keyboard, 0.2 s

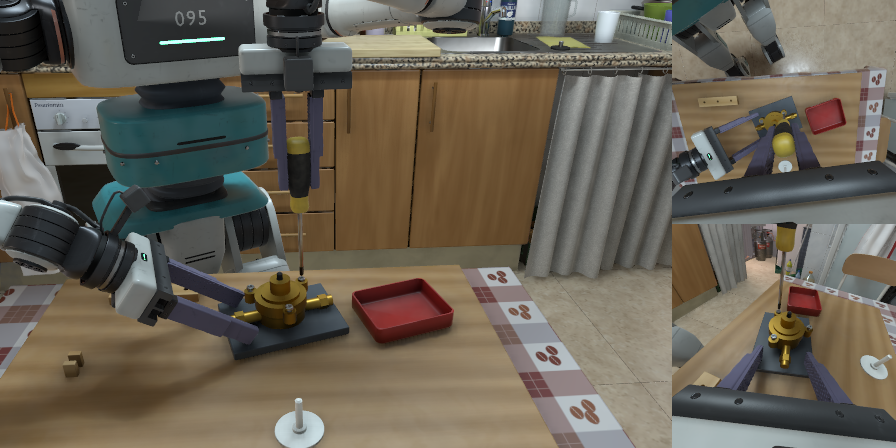R -129 441 609, 75 60 28, 35 0 -94, 76. L -47 265 663, 0 100 0, 99 0 16, 28. Base. Camera 484, 0 45 89, 100 0 0

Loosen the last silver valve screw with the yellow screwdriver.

L> a1 e24 x28
